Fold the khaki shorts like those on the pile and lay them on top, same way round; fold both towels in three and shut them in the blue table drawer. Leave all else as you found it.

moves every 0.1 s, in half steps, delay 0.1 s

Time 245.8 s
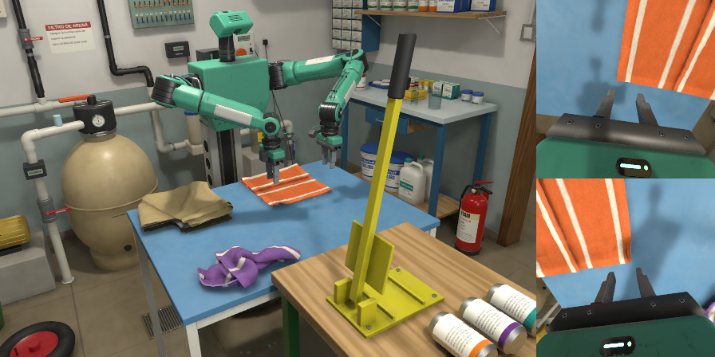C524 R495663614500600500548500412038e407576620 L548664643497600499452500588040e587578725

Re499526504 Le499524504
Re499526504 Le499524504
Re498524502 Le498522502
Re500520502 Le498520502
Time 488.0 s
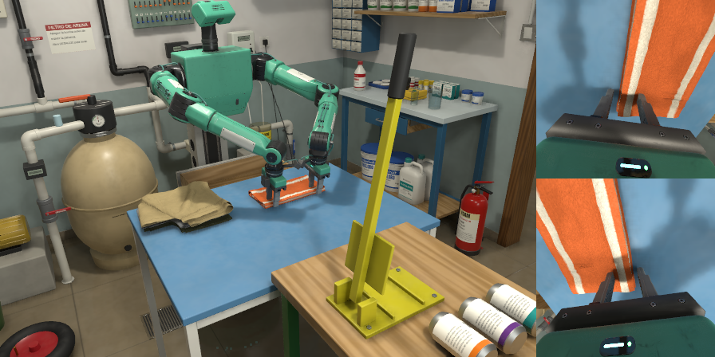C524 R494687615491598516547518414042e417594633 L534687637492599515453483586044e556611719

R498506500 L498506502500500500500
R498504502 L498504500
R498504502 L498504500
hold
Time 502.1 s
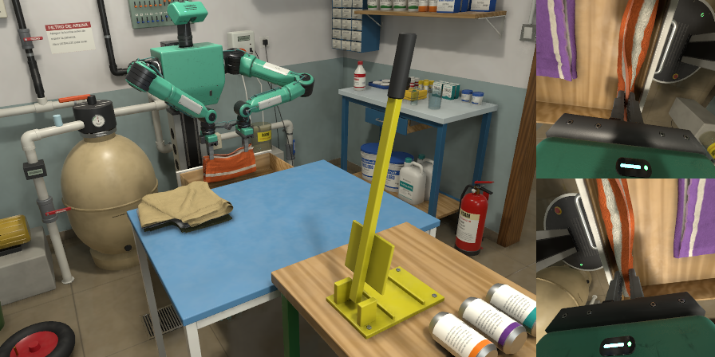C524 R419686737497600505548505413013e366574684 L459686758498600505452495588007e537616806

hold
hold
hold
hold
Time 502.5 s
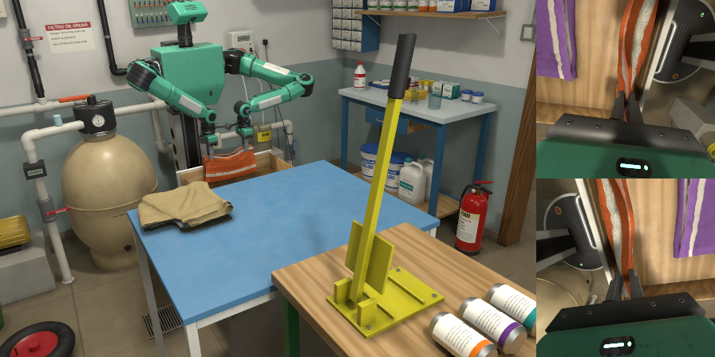C524 R419686737497600505548505413013e366574684 L459686758498600505452495588007e537616806

hold
hold
hold
hold
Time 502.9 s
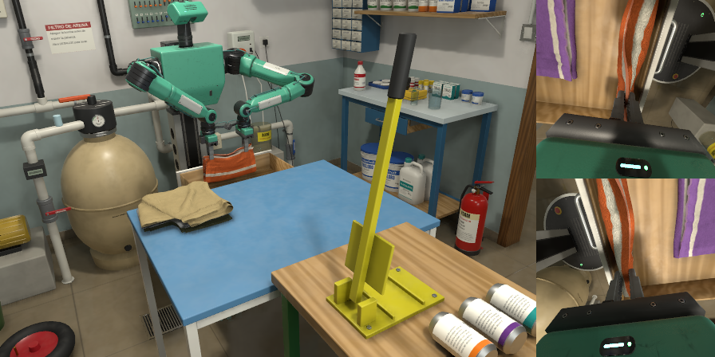C524 R419686737497600505548505413013e366574684 L459686758498600505452495588007e537616806

hold
hold
hold
hold
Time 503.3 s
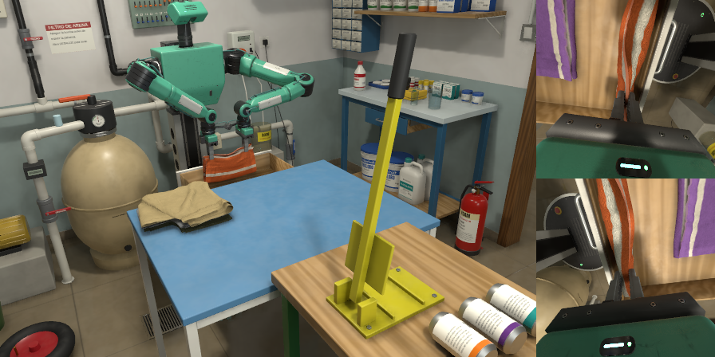C524 R419686737497600505548505413013e366574684 L459686758498600505452495588007e537616806

hold
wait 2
R495504507502500502500 L495502507502500502500
R493510514507500503500 L492508512505500503500
R491518514509500504500 L493520514509500504500
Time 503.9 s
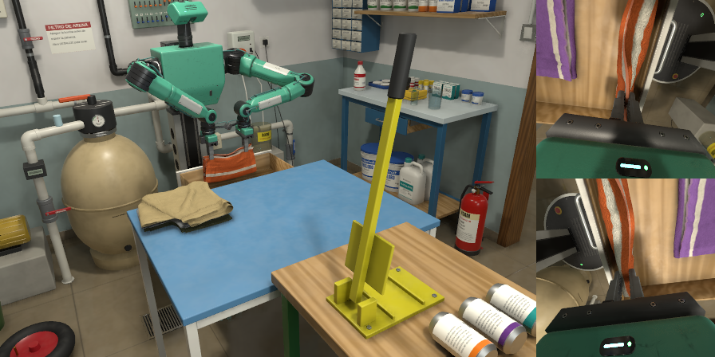C524 R418686737497600505548506413013e366574684 L458686759497600506452494588007e537616806

R493526507513502505500e482548491 L494526509512500508500
R499526496514500507500e471560488 L500526498514500507500e494506491
R505522485514500507500e478550492 L507520484514500507500
R508518480513500505500 L510516480512500508500
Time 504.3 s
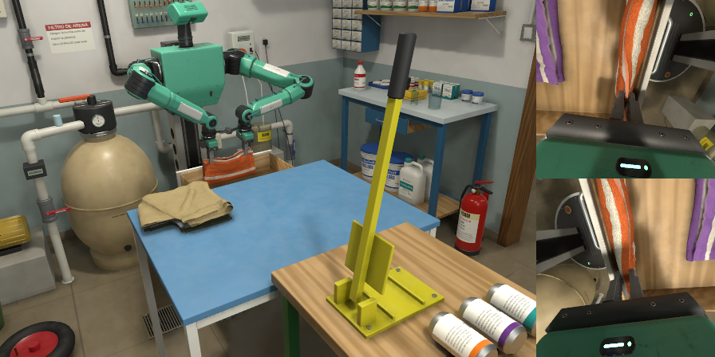C524 R418691738492599514547516413013e363583682 L458691760492599514453484587007e536618805

R510516480511500506500 L512516481511500506500
R510516480509500506500 L512516481511500506500
R512516477509500506500 L510516480511500506500
R510518478511500504500 L510518478511500506500
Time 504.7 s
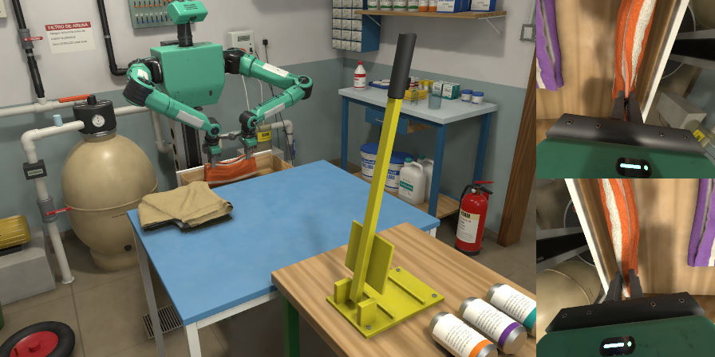C524 R421695733487596523546527416013e361590681 L461695755487596523454473585007e534619802

R510516478511500504500 L510516478509500504500
R510516480509500504500 L512516479509500504500
R510516480507500505500 L512516479509500504500
R510516480507500505500 L512516479509500504500
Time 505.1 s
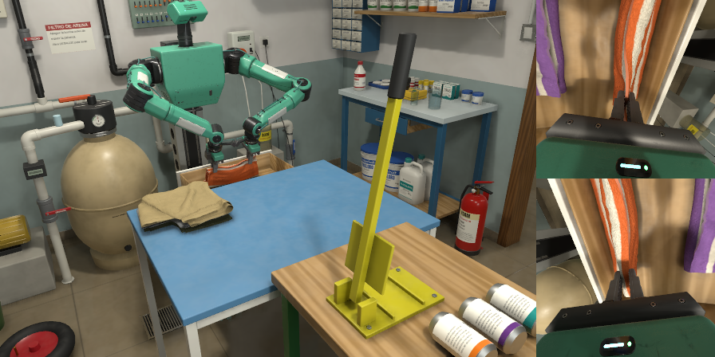C524 R423699728483594531545535418013e361596682 L463700750483594531455465582007e532621799

R510518480509500504500 L510516480509500504500
R510520480509500504500 L509518482509500504500
R508522480507500505500 L509522484507500505500
R509522482507500505500 L509522484507500505500
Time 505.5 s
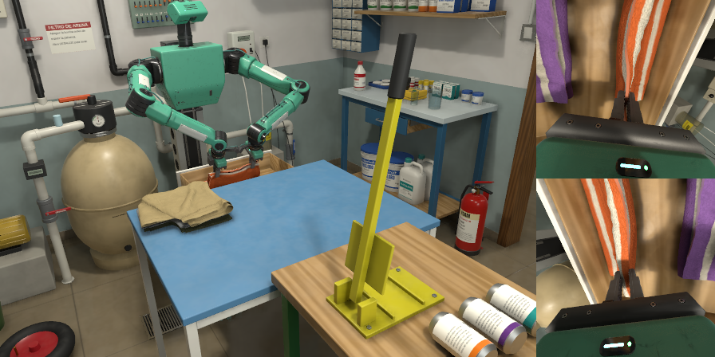C524 R426703724480591536544541420013e362600683 L465703746480591536456459580007e530623796

R507522484507500503500 L509522484507500503500
R507522484505500503500 L509522482507500503500
R507524484505500503500 L507524484507500503500
R509524484507500503500 L507524486507500503500
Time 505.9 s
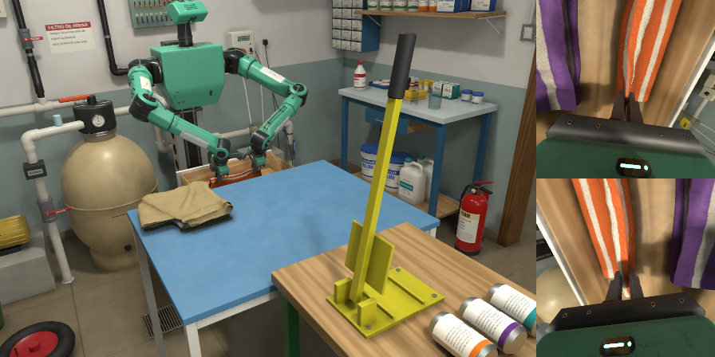C524 R428708720478589541543547422013e364606684 L468708742478589541458454578007e527626793

R507524486507500503500 L507524486507500503500
R504516491504500501500 L506516491505500503500
R501510496502500502500 L501508496
R499504496 L500504498
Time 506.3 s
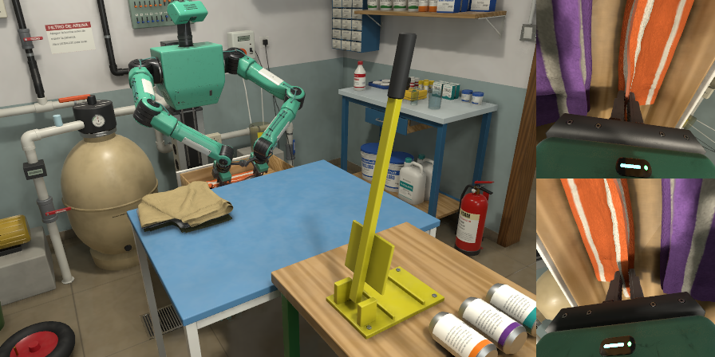C524 R430713717476586545542551425013e367612686 L470714739475586545459449575007e523629790

R500504498 L500504498
hold
hold
hold
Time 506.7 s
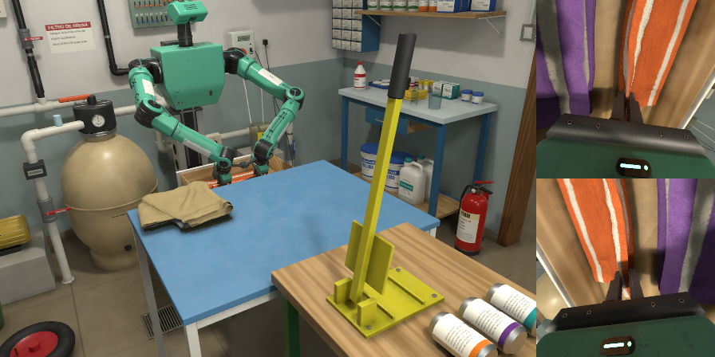C524 R430714716475586545541551425013e367613687 L470715738476586545459449576007e523630790

R498500500 L500500502
R500502500500500500510 L500500500502500500509
R500502498500500500503 L500500498
R501500496500500500505 L501500496500500500510
R503498493 L503498495
